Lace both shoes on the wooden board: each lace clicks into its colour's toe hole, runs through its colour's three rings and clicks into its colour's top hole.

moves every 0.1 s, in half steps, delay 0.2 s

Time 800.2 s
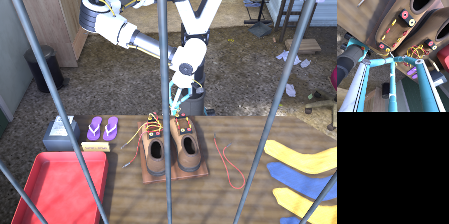C546 R504717469472596507408476468001t500495699i508505699m494502699e444619483

R524528492499484502500
R516518498
hold
hold
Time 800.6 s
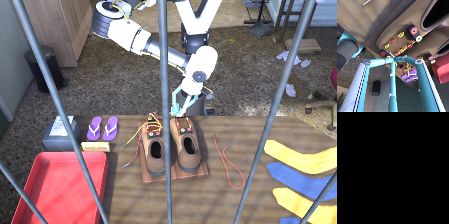C546 R508723467469595504414474457001t500495699i508505699m494502699e450622480

hold
hold
R503502503501498496500
R505506504500496494500
R507512505
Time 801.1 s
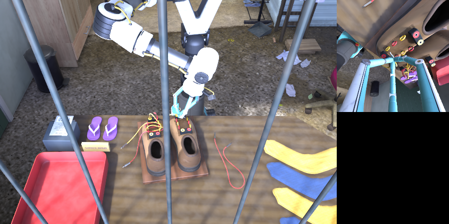C546 R509724466469595504414474456001t500495699i508505699m494502699e450622480

R507512505
R512510502
R514508501
R515508499501494498500
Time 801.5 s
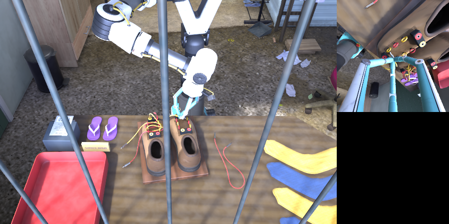C546 R510726467471596504414476455001t500495699i508505699m494502699e450624480

R513506501500488496500
R509506499500482494500
R506502500498480493500
R502498501498484489500
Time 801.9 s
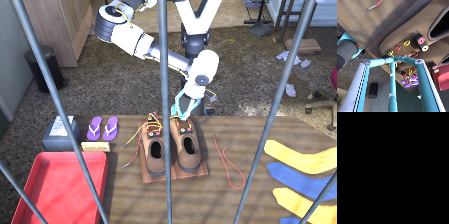C546 R512727466473596503416477451001t500495699i508505699m494502699e451625480

R499494502498488482500
R496496500500490472500
R494500500501490464500e411512543
R494504500502486456500
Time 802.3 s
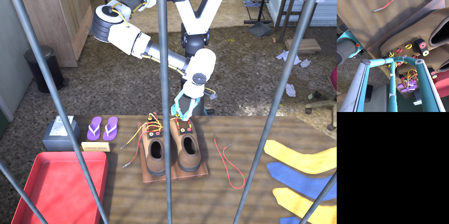C546 R513727466480598500419483444001t500495699i508505699m494502699e444625482

R493506502502484449500
R493506502504486446500
R492506499504488446500
R494504498503492460500
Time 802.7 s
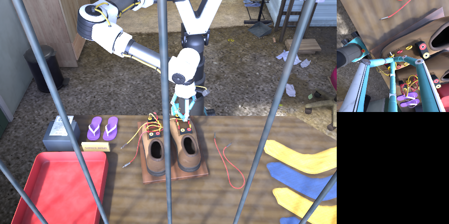C546 R513729466505600501422505437001t500495699i508505699m494502699e426630492

hold
hold
hold
hold
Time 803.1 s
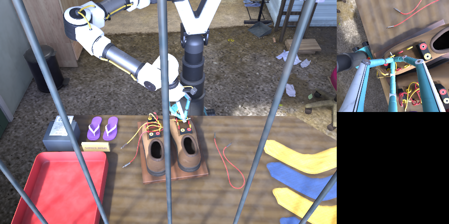C546 R513730466526596504428522434001t500496698i508506699m494503699e417635499

Rt500499500i504502500m500499500
Rt500499500i503502499m500499500
Rt500499500i503502499m500499500
Rt500500501i503502500m501499500
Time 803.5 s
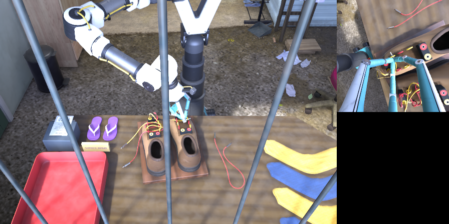C546 R513730466526596504428522434002t500496698i509507699m494503699e417635499

Rt500500501i502501501
Rt500499500i500500501
Rt500500499
hold
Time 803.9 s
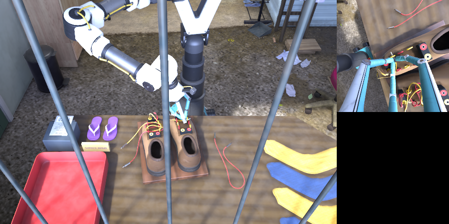C546 R513729466526596504428522434005t500496699i513509699m493504699e417635499

hold
R503492503
R504484506
R504474506499498504500
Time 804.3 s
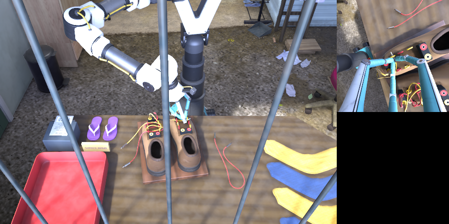C546 R513730466526596504428522434004t500496698i512508699m493504699e417635499

R507470505496494509500
R514474503490486520500i501500500
R520484504488480530500
R526490504486476537500
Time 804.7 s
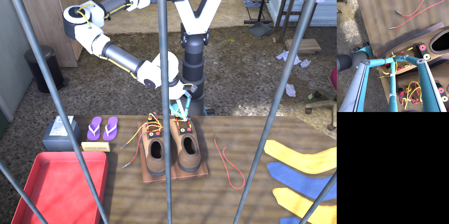C546 R513726466524597503429519432005t500495698i512508699m494504699e419632498

R528496505486474542500i501500500e592460435
R529496503488472542500t500501500e599460438
R526498504490472543500e609460441
R527498502492472544500e611468446
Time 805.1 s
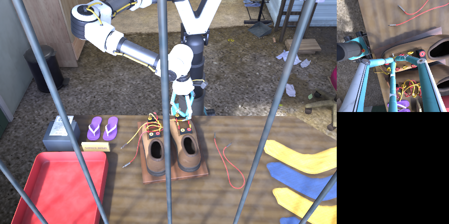C546 R516725466503600497437500422005t500495698i513508699m494504699e434626487

R525498503492472544500t500501500
R525496501493474540500
R522498504496476537500
R516498502497484525500
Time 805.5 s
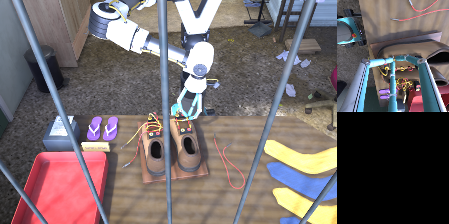C546 R519725465480597490453482413006t500495699i513508699m494504699e454621479

hold
hold
R499498502499500502500
hold
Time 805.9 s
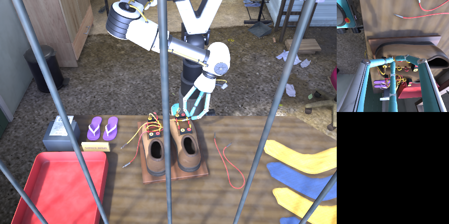C546 R520724465468594486464475410006t500495699i513508699m494504699e462620477

hold
Rt500490501m490506500
Rm485509503
Rm484509503
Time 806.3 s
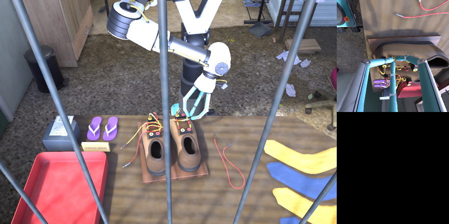C546 R520725465467593486464474410006t500495699i513508699m493504699e463620477

Rm484509502
Rm486508500
Rm486508500
Rm486508499
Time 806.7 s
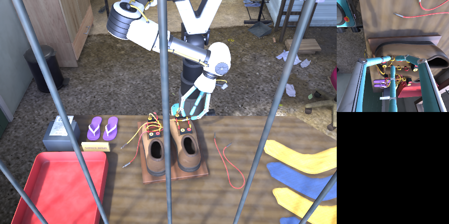C546 R520725465467593486464474410028t500485700i513508699m473516702e463620477

Rm486508499
Rm487508498
Rm491506498
hold
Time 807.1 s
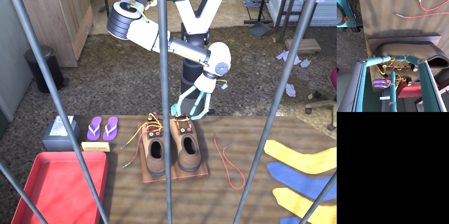C546 R520725465467594486464474410042t500485700i513508699m455526701e463620477

hold
R497504503501504496500m499500500
R493510502500508494500
R489516502501510492500
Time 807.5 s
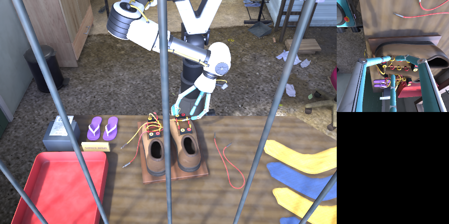C546 R520725465467594486464474410047t500485700i513508699m448530700e463620477

R487518499501510492500
R491518501
R496514500
R499508502
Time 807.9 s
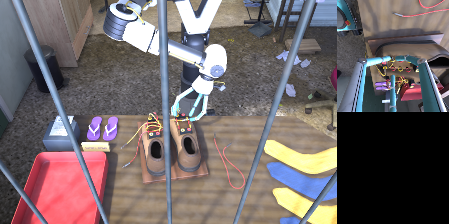C546 R518727465471595489458477412048t500485700i513508699m448530700e458623478

hold
hold
hold
Rt500506500i492495500
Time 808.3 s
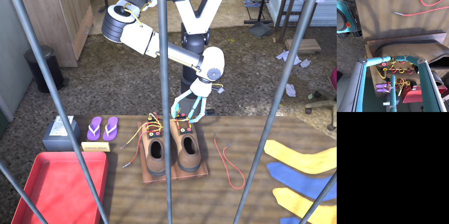C546 R518729465471595489457477412048t500485700i513508699m448530700e458623478

hold
Rt500505500i494496500
Ri496498500
Ri495497500
Rt500502499i493496499
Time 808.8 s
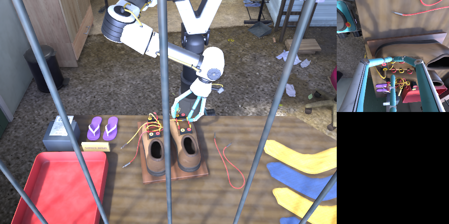C546 R518729465471595489457477412039t500491700i507504700m448530700e458623478

Ri492495498
Rt500503499i492495496
Rt500503499i493496495
Ri494497496
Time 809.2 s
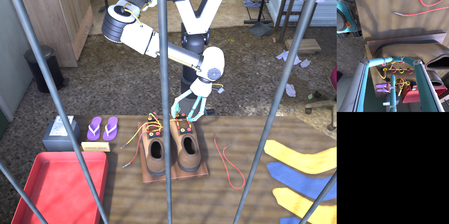C546 R518729465471595489457477412038t500491700i506503701m448530700e458623478

Rt500504499i495497496
hold
hold
R501498503i494496498
